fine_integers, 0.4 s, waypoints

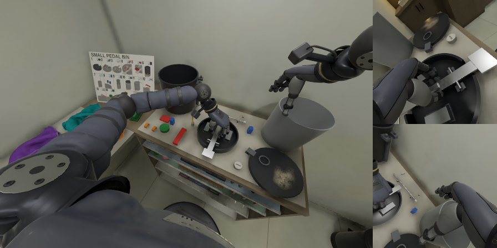R 536 -114 282, 0 0 -100, 96 30 0, 96, tips 15 -12 123, 21 106 124, 4 106 125, -13 107 122, -28 104 102. L 500 39 43, -2 -1 -100, 6 100 -1, 19, tips 15 -29 124, 24 -63 125, 7 -63 125, -10 -42 56, -22 -42 51. Base. Camera 120 31 546, 58 26 -77, 41 -91 0
53621,-11448,28169,-18642,-25275,-39,9600,1496,-1204,12306,2111,10564,12424,395,10632,12533,-1254,10668,12163,-2814,10436,10223,50028,3858,4307,-917,-31180,168,1872,1518,-2920,12446,2356,-6307,12529,658,-6276,12529,-1039,-4197,5612,-2189,-4182,5106,0,0,0

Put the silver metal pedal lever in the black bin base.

53585,-11446,28204,-18644,-25277,-41,9600,1492,-1200,12307,2112,10562,12425,393,10631,12533,-1256,10666,12164,-2816,10434,10224,49995,3801,3347,-920,-31185,173,412,1704,-4967,11753,2227,-5372,12245,547,-5278,12149,-1060,-4214,5598,-2145,-4185,5092,-10,0,0
